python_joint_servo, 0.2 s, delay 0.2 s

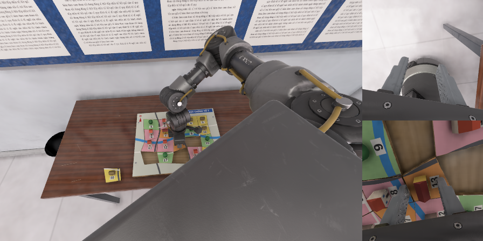R joints 77 31 -119 118 -62 -26 -65, 366 -222 794, 0 0 -100, -85 52 0, 44. L joints 90 72 -114 107 -66 -7 -20, 395 503 879, 0 -1 -100, 60 -80 0, 44. Torso joints 789. Base. Head -37 57. Camera 106 -41 1471, 43 -32 -84, -60 -80 0
right.servo_j([1.341, 0.540, -2.080, 2.059, -1.088, -0.461, -1.133])
right.gripper.move(0.044)
left.servo_j([1.563, 1.262, -1.993, 1.866, -1.156, -0.119, -0.355])
left.gripper.move(0.044)
torso.move(0.789)
base.move(0.000, 0.000, 0.000)
head.move(-0.640, 0.999)

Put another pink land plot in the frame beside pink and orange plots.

right.servo_j([1.439, 0.646, -2.075, 2.191, -1.138, -0.419, -0.910])
left.servo_j([1.566, 1.263, -1.992, 1.871, -1.160, -0.121, -0.350])
head.move(-0.639, 0.999)
